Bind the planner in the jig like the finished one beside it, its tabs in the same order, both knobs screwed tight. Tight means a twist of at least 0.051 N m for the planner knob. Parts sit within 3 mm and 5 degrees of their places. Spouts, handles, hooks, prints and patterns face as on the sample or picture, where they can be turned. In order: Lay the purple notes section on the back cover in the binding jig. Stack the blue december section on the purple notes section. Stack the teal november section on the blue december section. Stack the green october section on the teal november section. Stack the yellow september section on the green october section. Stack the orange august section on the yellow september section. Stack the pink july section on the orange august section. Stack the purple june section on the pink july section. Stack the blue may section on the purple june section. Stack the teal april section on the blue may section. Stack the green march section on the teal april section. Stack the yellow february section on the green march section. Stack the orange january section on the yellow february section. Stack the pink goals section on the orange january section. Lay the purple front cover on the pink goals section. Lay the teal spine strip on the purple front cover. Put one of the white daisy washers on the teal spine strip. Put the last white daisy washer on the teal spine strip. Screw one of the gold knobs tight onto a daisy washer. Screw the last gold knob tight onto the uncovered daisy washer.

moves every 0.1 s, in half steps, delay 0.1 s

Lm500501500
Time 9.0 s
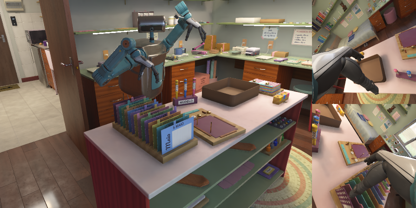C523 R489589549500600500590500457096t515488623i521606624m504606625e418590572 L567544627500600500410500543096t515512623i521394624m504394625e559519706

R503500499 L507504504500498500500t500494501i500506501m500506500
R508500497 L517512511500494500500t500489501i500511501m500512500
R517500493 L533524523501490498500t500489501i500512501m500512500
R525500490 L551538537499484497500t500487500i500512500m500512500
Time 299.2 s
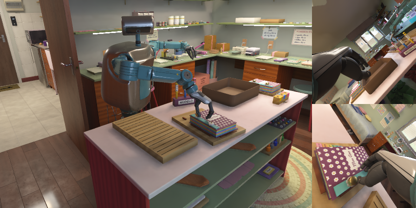C523 R560627508500600499588499452029t512527623i522571626m504571625e469563499 L581591724525574438472567569014t515468624i521439626m504439625e496569759

R484502528t501493501
R498500530t503495501
R511500528t504498501
R521500524t505500501
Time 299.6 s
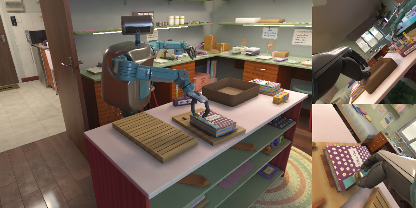C523 R559627514500600499588499453038t513518625i522571626m504571625e470564499 L581591724525574438472567569014t515468624i521439626m504439625e496569759

R529500510t504503500
R530502495t503504500
R522502482t501505500
R515500474t500505499
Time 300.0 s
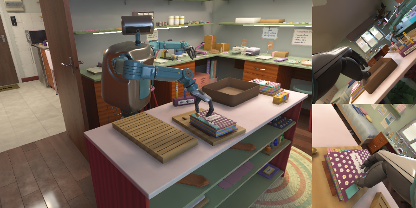C523 R564628513500600500588500453036t518520625i522571626m504571625e475564500 L581591724525574438472567569014t515468624i521439626m504439625e496569759

R502500470t498505499
R489500468t496503499
R474500471t495500500
R464502477t495497500
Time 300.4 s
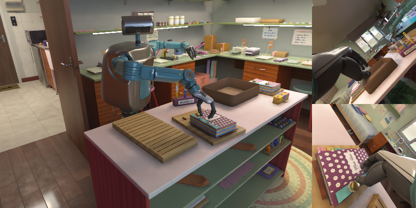C523 R562628507500600499588499452028t516527624i522571626m504571625e472564499 L581591724525574438472567569014t515468624i521439626m504439625e496569759

R461502498t496495501
R466500519t498496501e471496492
R479498537t500498501e492492498
R495498545502498501500t502499500
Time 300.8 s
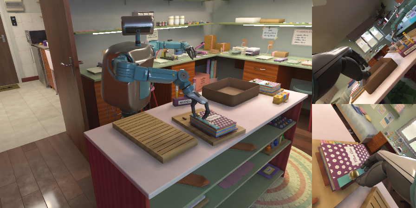C523 R556628510501600499588499452033t513523625i522571626m504571625e466564498 L581591724525574438472567569014t515468624i521439626m504439625e496569759

R503498530500490500500
R501500512500478500500
R499502502502456501500
R500502500502434501500
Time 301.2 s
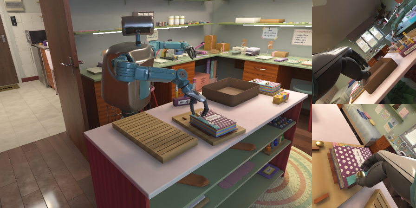C523 R556628514500600500595500469033t515523624i522571626m504571625e465565497 L581591724525574438472567569014t515468624i521439626m504439625e496569759

R500500500500426500500
R499500502500424500500
R498500499500424500500
R500498500500424500500
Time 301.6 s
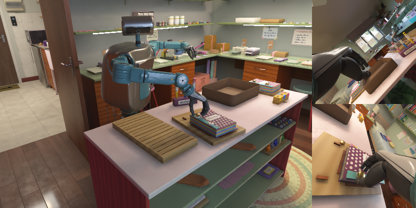C523 R556628514500600500597500524033t515523624i522571626m504571625e463567497 L581591724525574438472567569014t515468624i521439626m504439625e496569759

R499500502500422500500
R499500502501418498500
R497500501501416498500
R497500501500416500500
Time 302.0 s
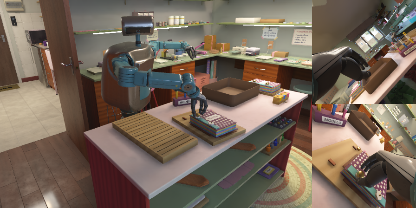C523 R556627514500600501561499579033t515523624i522571626m504571625e472572499 L581591724525574438472567569014t515468624i521439626m504439625e496569759

R499500502500428500500
R501500503500450500500
R500500500498470499500
R499500497498486499500
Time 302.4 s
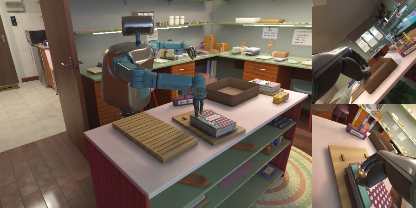C523 R556627515501600501533499594033t515523624i522571626m504571625e482574503 L581591724525574438472567569014t515468624i521439626m504439625e496569759

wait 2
Rt500502500i500497500m500499500
R500500500500502500500t500505500i500494500m500495500
hold
R500500500500504500500t500505500i500494500m500495500
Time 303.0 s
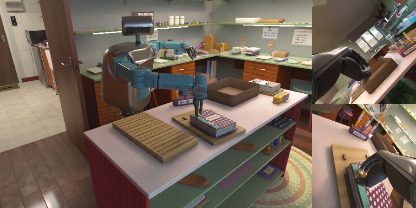C523 R556627514500600501532499595026t515526624i522566626m504568625e482574503 L581591724525574438472567569014t515468624i521439626m504439625e496569759

R500500500500506500500t500501500i500494500m500495500
R500500500500508500500t500499500i500494500m500495500
R502500501500516500500i500494500m500495500
R502500501500528500500i500498500m500495500e472490488
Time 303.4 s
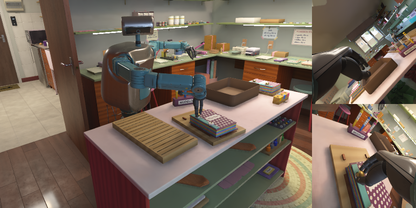C523 R556627514500600501537499593021t515526625i522561626m504563625e480574502 L581591724525574438472567569014t515468624i521439626m504439625e496569759

R500500500500552500500m500495500
R500500500500574500500m500495500
R501502498500584500500m500495500
R501502498500586500500t500505499i499495498m501499499e445478485
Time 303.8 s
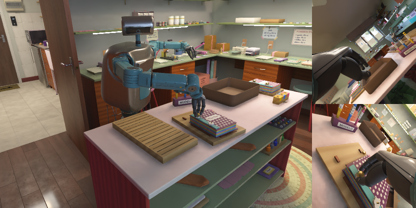C523 R556628514500600500578500563019t515525625i522560626m504558626e469571498 L581591724525574438472567569014t515468624i521439626m504439625e496569759

R500502500500584500500t500508499i499493498
R498500499500580500500
R500500500500576500500t501507499i500495499m500498499
R500500500500576500500t502506499
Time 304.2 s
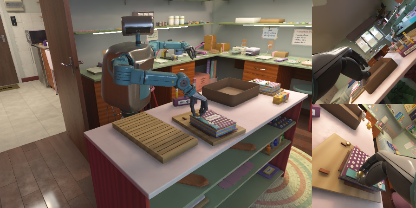C523 R556628514500600500600500508017t514527625i521559626m504559625e463567497 L581591724525574438472567569014t515468624i521439626m504439625e496569759

R500500500500578500500
R501500498498586499500
R501500498498590499500
R501500498498592499500
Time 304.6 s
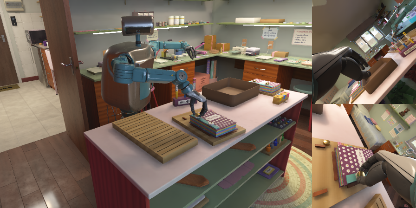C523 R556628514500600500586500449017t514527625i522560626m504559626e468566498 L581591724525574438472567569014t515468624i521439626m504439625e496569759

R500500500499592502500
R500500500499590502500
R500500500497582501500
R500500500497562501500e555494528
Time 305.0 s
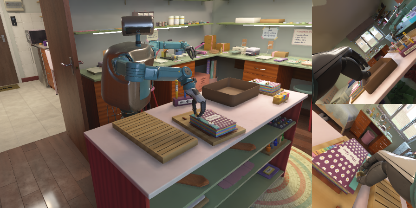C523 R556628514501600500544500410017t514527625i522559626m504559626e482566503 L581591724525574438472567569014t515468624i521439626m504439625e496569759

R499498502499540502500
R499498502499520502500
Rt503505499i499494498e508492506
hold
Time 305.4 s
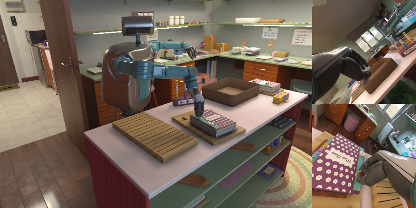C523 R556628513500600500520500402017t515527625i522560626m504559625e487565506 L581591724525574438472567569014t515468624i521439626m504439625e496569759

hold
R502500501500502500500t502507498i499493497
R502500501500504500500t502512497i499490496m500495498
R501498503500506500500t502516496i499488496m500494498
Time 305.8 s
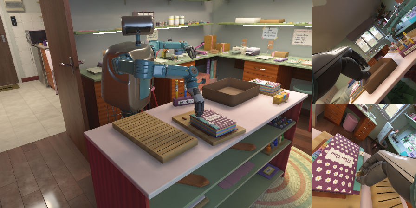C523 R556628513500600499519499402017t516527624i521559626m504559625e487564506 L581591724525574438472567569014t515468624i521439626m504439625e496569759

R501498503500506500500
R500498500500510500500t502515496
R500498500500516500500m501494497
R500500500499528502500t501512496i499490496m501495497
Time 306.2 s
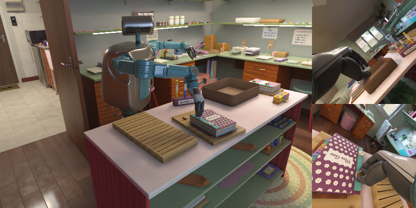C523 R556628514501600500513500401015t516528624i521559626m504558626e489565507 L581591724525574438472567569014t515468624i521439626m504439625e496569759

R500500500499540502500t501510497i499491497m501496498
R500498500500548500500t501511497
R499498502500550500500t501513497i499490497e533504523
R499500502500548500500t502515496i499489496m500495498e535488529
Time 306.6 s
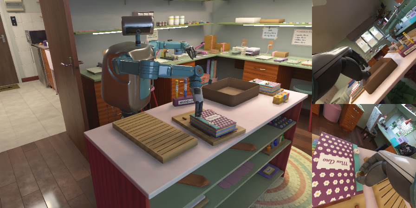C523 R556628513500600500478500403016t516528624i521559626m504559625e495566512 L581591724525574438472567569014t515468624i521439626m504439625e496569759

R500498500500544500500e530480529
R500498500500534500500t502512497i500490496
R499500502500522500500t502514496i500489496m500494497e515492514
R499500502500510500500t502513497i500491497
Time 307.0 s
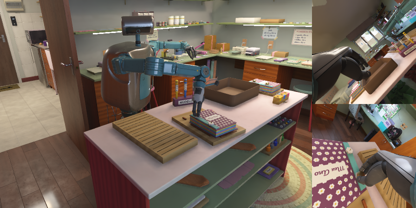C523 R556628513500600500454500411016t515528624i522558625m504559625e500563516 L581591724525574438472567569014t515468624i521439626m504439625e496569759

Rt502511497i499492497m500495498
R500498500t502512497i498491497
Rt502514496i498490496
Rt502511497i499492497
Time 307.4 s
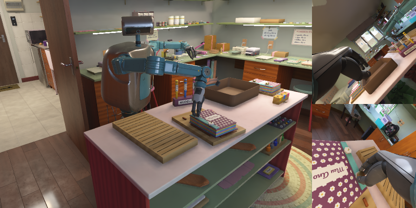C523 R556628513500600500453500412017t515527624i522559626m503559626e500563517 L581591724525574438472567569014t515468624i521439626m504439625e496569759

Rt501504499i500497499m500498499
Rt500499500i501500500m500501500
Rt500499500i501501500
Rt500498500i500502500m500502500
Rt501498500i500503500m500502500
Rt501495500i500507500m500507500
Rt500496500i499509500m500508500
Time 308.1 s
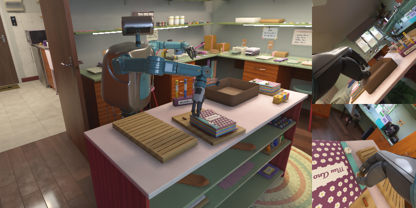C523 R556628513500600500453500412023t515524624i522563626m503563626e500563517 L581591724525574438472567569014t515468624i521439626m504439625e496569759

Rt500499500i499507499
Rt500502500m501503499
Ri500501500m501500500
Rm501500500
Ri500499500
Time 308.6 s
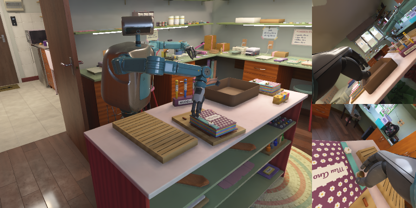C523 R556628513500600500453500412029t515524624i521569625m504569625e500563517 L581591724525574438472567569014t515468624i521439626m504439625e496569759

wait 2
R499500502
R499500502500498500500
R499500502500486500500
R500500500500468500500
R500500500500440500500
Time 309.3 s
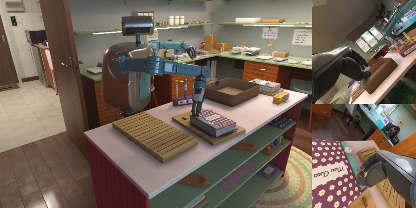C523 R556628514500600500459499409029t515524624i521568625m504569625e499562515 L581591724525574438472567569014t515468624i521439626m504439625e496569759

R500500500500416500500e449480463
R502500501500404500500
R501500503500398500500
R499502502502396501500e416502453
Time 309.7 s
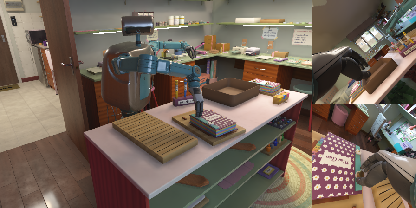C523 R556628514500600499521499402029t515524624i521568625m504569625e485560506 L581591724525574438472567569014t515468624i521439626m504439625e496569759

R499500502502396501500
R499500502501398498500e414506466
R502500501501398498500
R500498500500406500500
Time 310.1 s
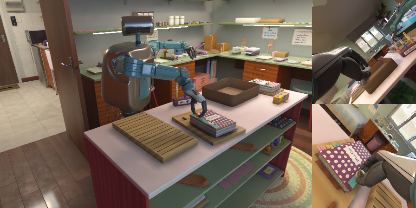C523 R556628514500600499584500445029t515524624i521568625m504569625e468561499 L581591724525574438472567569014t515468624i521439626m504439625e496568759

R500502500502416501500
R500500500502422501500
R498500499500424500500
R501500498500426500500
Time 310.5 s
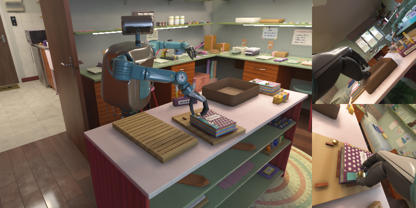C523 R556628515500600500599500511029t515524624i521568625m504569625e463563497 L581591724525574438472567569014t515468624i521439626m504439625e496569759

R501500498500424500500e518532500
R499500502501418498500e526550502
R499500502501412498500
R497500501500408500500
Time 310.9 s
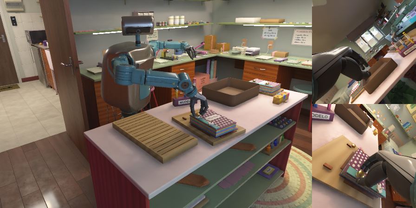C523 R556628515500600500581500558029t515524624i521568625m504569625e469571498 L581591724525574438472567569014t515468624i521439626m504439625e496569759

R499498502500410500500
R499500502500430500500
R500500500500456500500
R498500499500478500500
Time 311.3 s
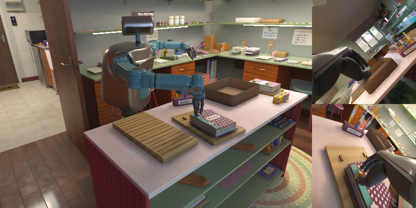C523 R556628515500600501537499593029t515524624i521568625m504569625e482574503 L581591724525574438472567569014t515468624i521439626m504439625e496569759

hold
hold
Ri500501500m500499500
R500500500497502501500t500504500i500496500m500495500
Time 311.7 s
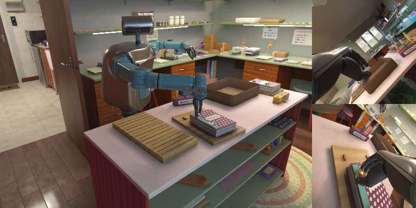C523 R555627515500600501531499595029t515524624i521569625m504569625e483575503 L581591724525574438472567569014t515468624i521439626m504439625e496569759

hold
R500500500500502500500t500504500m500495500
R500500500500504500500t500499500i500496500m500495500
R500500500500506500500i500496500m500495500
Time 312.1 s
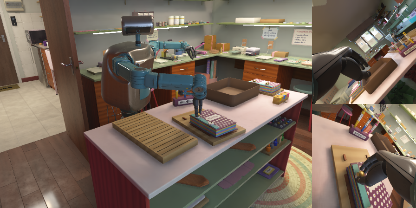C523 R555628515500600500533500594022t515527624i521564625m504563626e482574503 L581591724525574438472567569014t515468624i521439626m504439625e496569759

R502500501500508500500m500494500
R500500500500516500500i500496500m500494499
R501500498500530500500i500496500m500500499
R501500498500552500500i500496500
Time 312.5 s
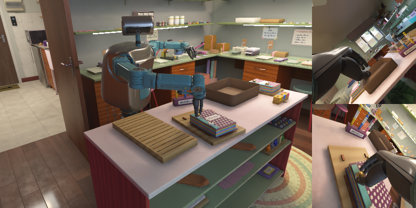C523 R556627515500600500545500589019t515525624i521560625m504559626e478574501 L581591724525574438472567569014t515468624i521439626m504439625e496569759

R501502498500574500500t500503500i499500500m500498499
R501502498500584500500t500507499i499498499m500495499e435484478
R502500496498588499500
R502500496499584497500i500497499
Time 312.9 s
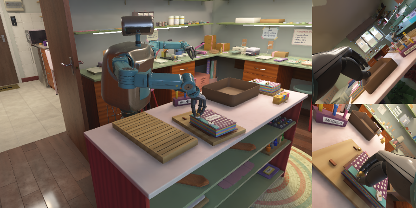C523 R556628515499600499587501550017t514527624i521559625m504560626e466571497 L581591724525574438472567569014t515468624i521439626m504439625e496569759

R500500496501580498500t501505499
R500502496501580498500t503505499
R502502496500580500500i500499500
R500500496500582500500t505505499m500494498
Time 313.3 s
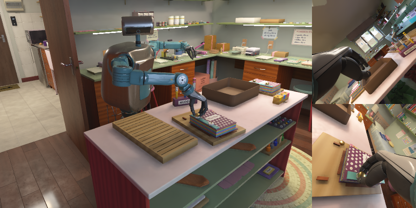C523 R556628515500600500600500494017t513528624i521557625m504561627e462569496 L581591724525574438472567569014t515468624i521439626m504439625e496569759

R499500493498588499500
R499500493498594499500i500502500
R497502492499594502500m500492497
R496502494499594502500
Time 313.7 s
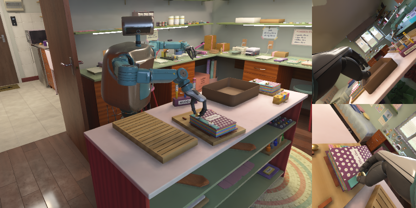C523 R557627515501600501575500434016t515529624i521558624m504562627e472569499 L581591724525574438472567569014t515468624i521439626m504439625e496569759

R496500496497592501500i499500500e573498528
R495502497499582502500t501503500m500493497e569486533
R495502497498560504500m500492497
R494500499498538504500m500492496
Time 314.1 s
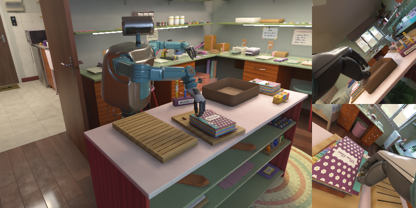C523 R557627514501600500528500404016t515528624i521558624m504561627e485567505 L581591724525574438472567569014t515468624i521439626m504439625e496569759

R496500500499518502500m500493497
hold
hold
R497502501499502502500
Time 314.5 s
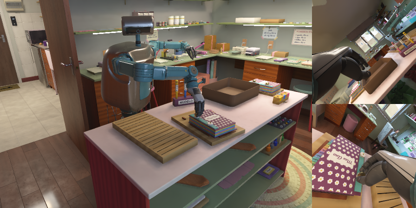C523 R557627514501600499520499402016t515528624i520558624m504561626e486568505 L581591724525574438472567569014t515468624i521439626m504439625e496569759

R497502501501504503500t502508498i500497499m501491496
R497500501501506503500t502513496i500494498m501490495
R497500501499508502500t502514496i500494498m501489495
R496500503499510502500t502515496i500493498m500487495
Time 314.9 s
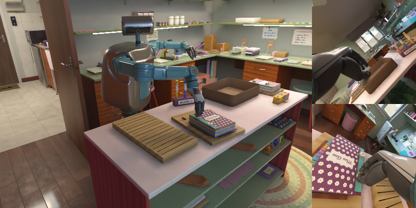C523 R557627514501600499516499401014t515529624i521556624m504561626e487568506 L581591724525574438472567569014t515468624i521439626m504439625e496569759

R496500503502516501500i500494498
R496500500502528501500
R496500500499540502500
R496500503499548502500e537498525
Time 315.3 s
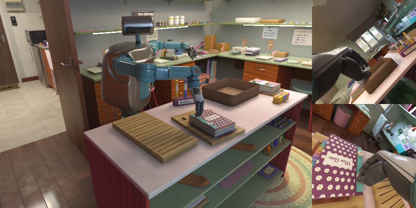C523 R557627513501600499497499400013t514529624i521554624m503561627e491569508 L581591724525574438472567569014t515468624i521439626m504439625e496569759

R496502503501552503500t503515496m501486494e537482530
R495500502501552503500e537480530
R494500504501546503500t506515496i499497499e530476529
R496500504501534503500
